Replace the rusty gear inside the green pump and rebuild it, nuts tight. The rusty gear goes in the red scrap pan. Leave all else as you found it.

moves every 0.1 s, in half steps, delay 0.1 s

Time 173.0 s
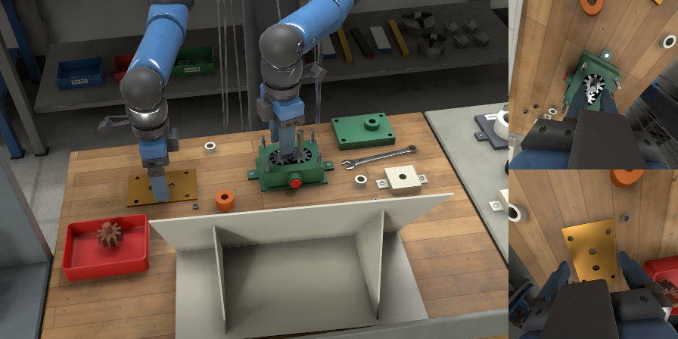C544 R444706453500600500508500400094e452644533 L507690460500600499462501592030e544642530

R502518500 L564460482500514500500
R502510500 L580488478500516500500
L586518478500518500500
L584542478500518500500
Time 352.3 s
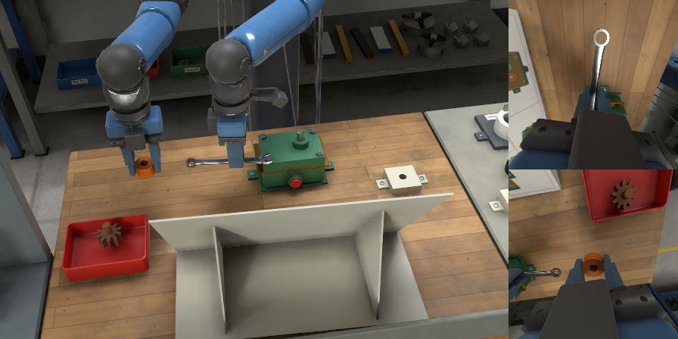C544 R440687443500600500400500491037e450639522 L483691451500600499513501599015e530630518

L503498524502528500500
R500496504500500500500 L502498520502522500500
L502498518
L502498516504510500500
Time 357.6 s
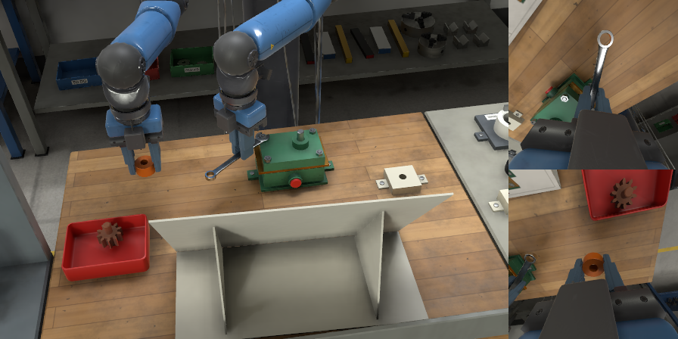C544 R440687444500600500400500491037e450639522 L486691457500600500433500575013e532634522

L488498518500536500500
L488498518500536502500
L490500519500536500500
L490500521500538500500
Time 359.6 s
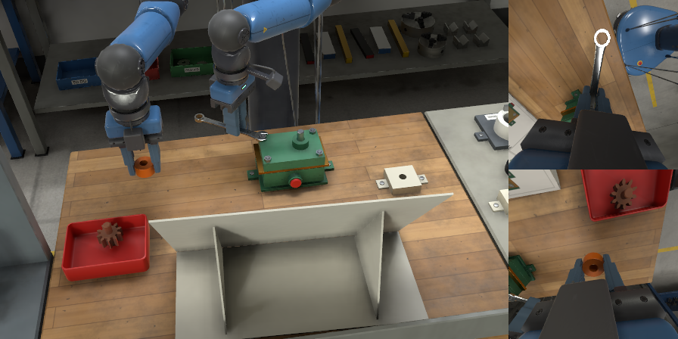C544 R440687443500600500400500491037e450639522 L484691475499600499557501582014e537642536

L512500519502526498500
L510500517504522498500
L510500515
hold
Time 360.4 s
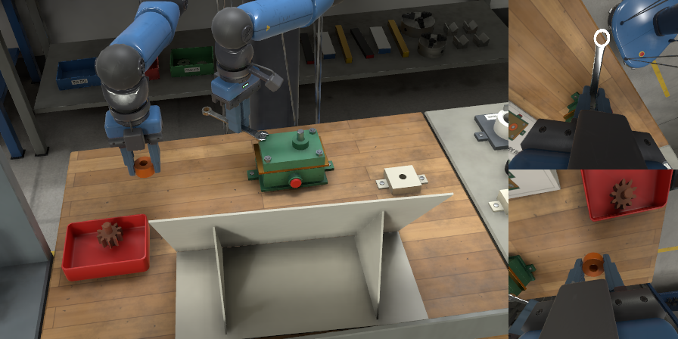C544 R440687444500600500400500491037e450639522 L485691477500600499565501576014e538643537

L482498498502482500500
L480494502500488500500
L482486504500494500500
L494472503500492500500
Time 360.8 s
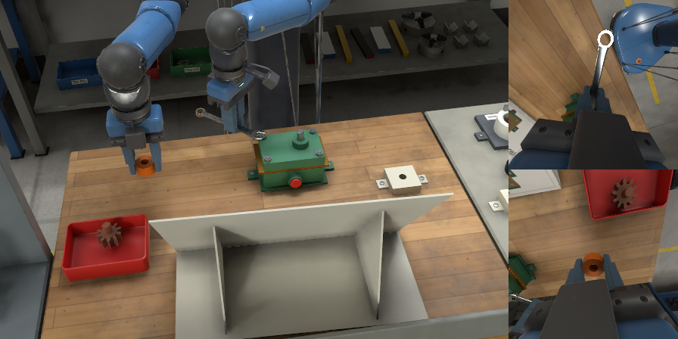C544 R440687444500600500400500491037e450639522 L481691477500600500557500582013e535641535

L508460499500484500500
L525468491500462500500
L540484483500438500500
L554490479500420500500
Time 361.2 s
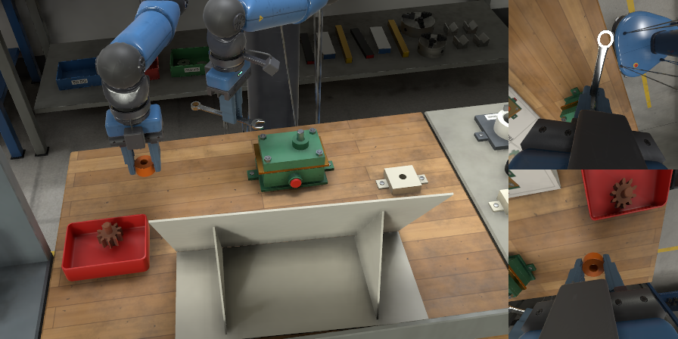C544 R440687444500600500400500491037e450639522 L484684476500600500538500593013e537642535

L560490477500408500500
L562490479500404500500
L560490481500408500500
L549492486502422500500
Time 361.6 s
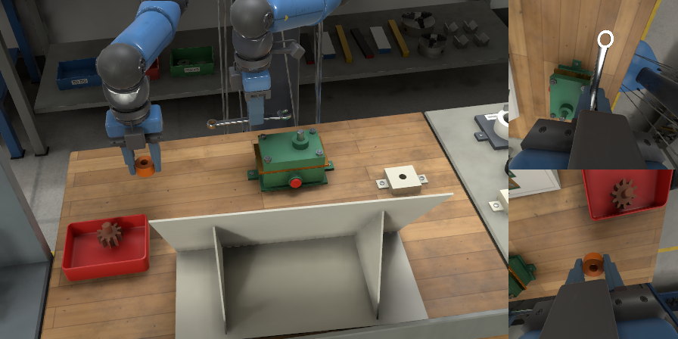C544 R440687444500600500400500491037e450639522 L496682471499600500478500598013e541643535

L537494492502440498500
L525496493500462498500
L516496496500476500500
L518496496500472500500
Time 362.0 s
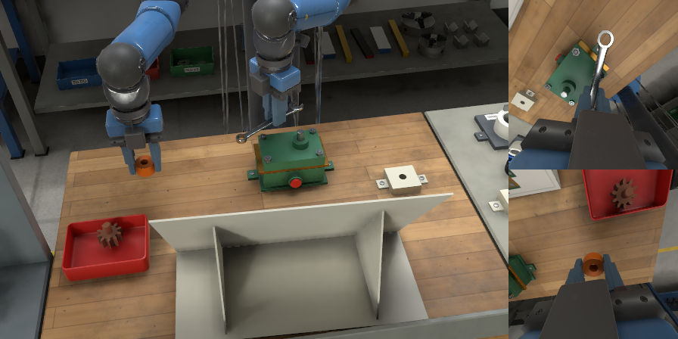C544 R440687444500600500400500491037e450639522 L505681468500600500435500576013e545644534

L528496495500456500500
L543496493500434500500
L557496491500418500500
L564498492500408500500
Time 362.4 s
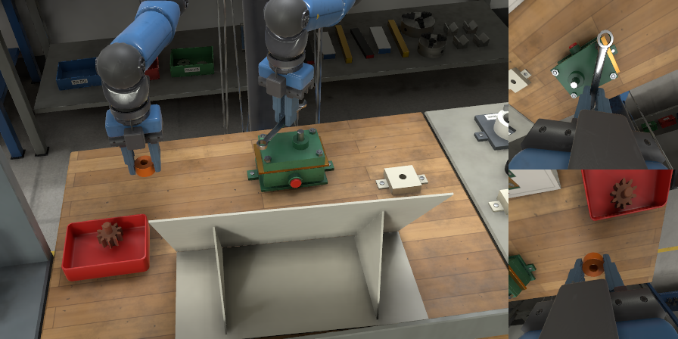C544 R440687444500600500400500491037e450639522 L511680467500600500414500550013e547644535

L564502492500404498500
L564508494500404498500
L564514496500404500500
L564518498500404500500
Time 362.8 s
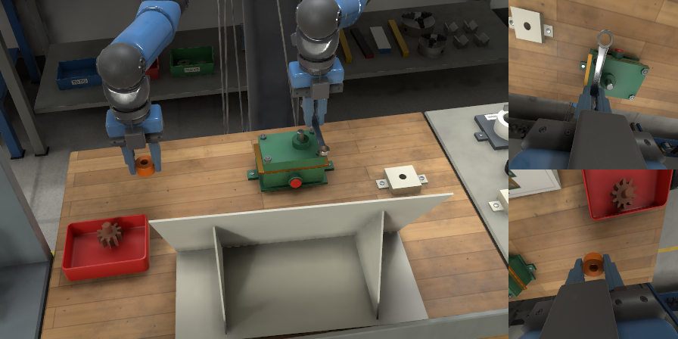C544 R440687444500600500400500491037e450639522 L525681465500600500402500481013e552646537

L561518501500410498500
L551518502500424498500
L538512501498442500500
L524508501500464500500
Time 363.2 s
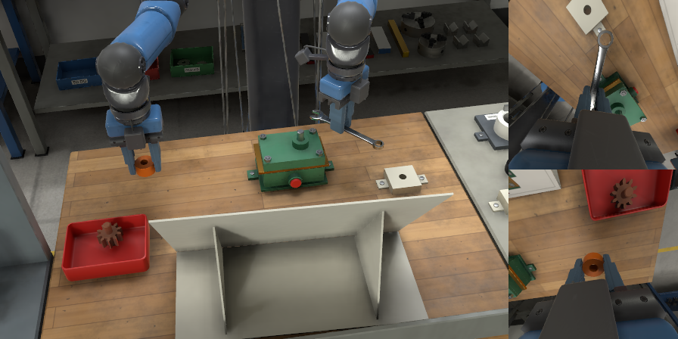C544 R440687444500600500400500491037e450639522 L538685465500600500435500424013e556647540

L514504502500478500500
L518508502500472498500
L529518505500458498500
L541536505500440500500
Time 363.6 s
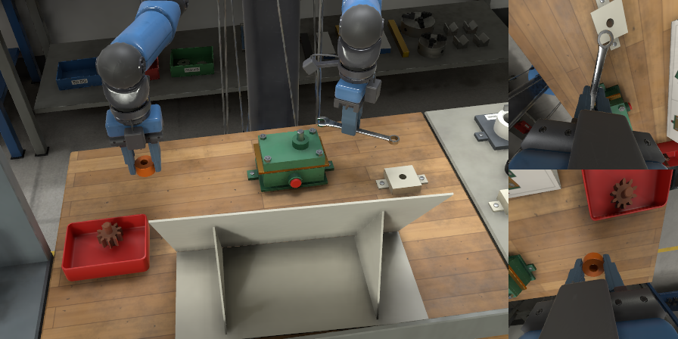C544 R440687444500600500400500491037e450639522 L543688465501600500461500408013e559648542

L551554508498428500500
L551562508498428500500
L543560507500438500500
L525554505500462500500
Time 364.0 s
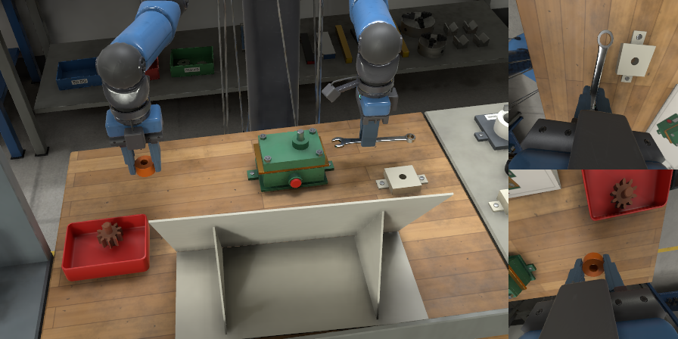C544 R440687444500600500400500491037e450639522 L553698466500600500506500400013e561649545

L510546503500484498500
L502534502
L500522500
hold
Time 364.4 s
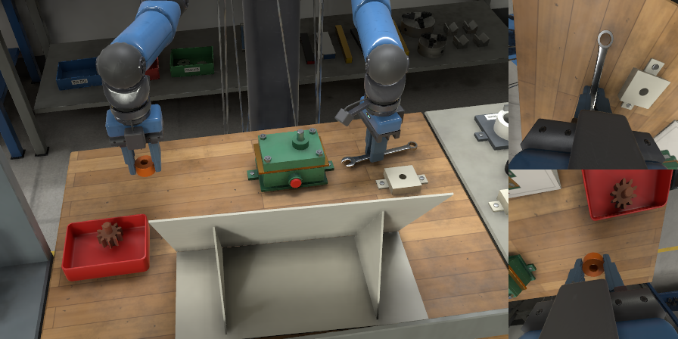C544 R440687444500600500400500491037e450639522 L556709466501600501524500403013e562649546

L500500500
hold
hold
L500500500500500502523
hold
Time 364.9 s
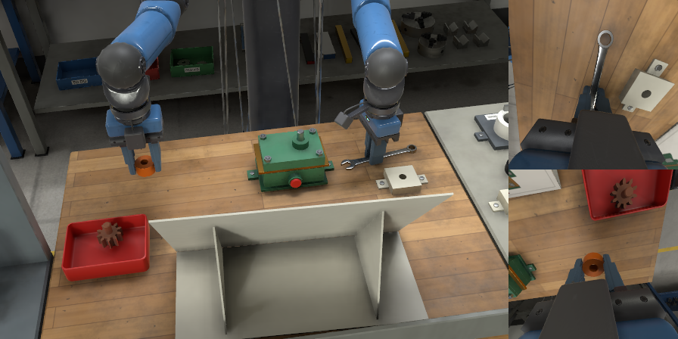C544 R440687444500600500400500491037e450639522 L556710466501600500524500403013e562649546

hold
hold
L500500500
hold
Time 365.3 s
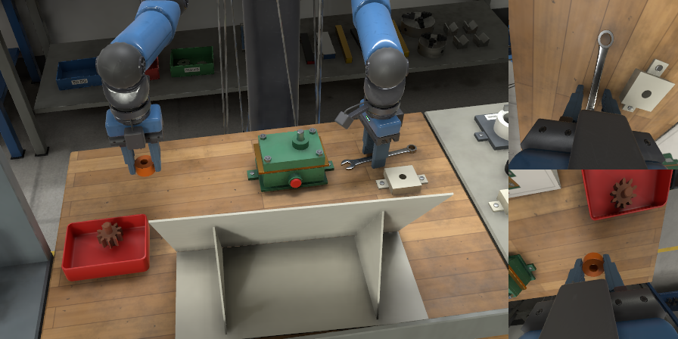C544 R440687444500600500400500491037e450639522 L556710467500600500524500403036e562649546

R506498501 L500494500
R515496504 L500482500
R533496510 L499466506
R556494515 L500452518
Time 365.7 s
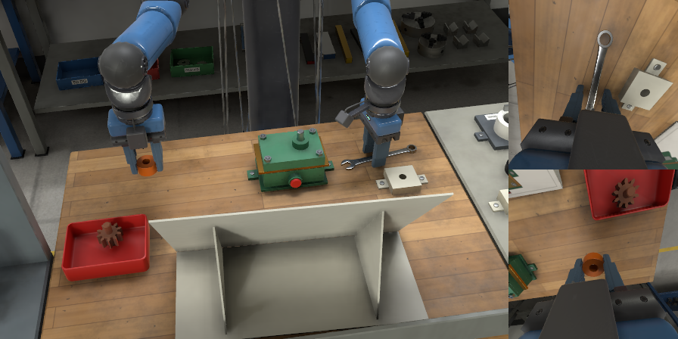C544 R442686444500600500400500491037e451640523 L556707466500600500524500403036e562649547

R575490519 L499444540
R589488522 L498444567
R598488525 L499448579
R600488526 L499452579
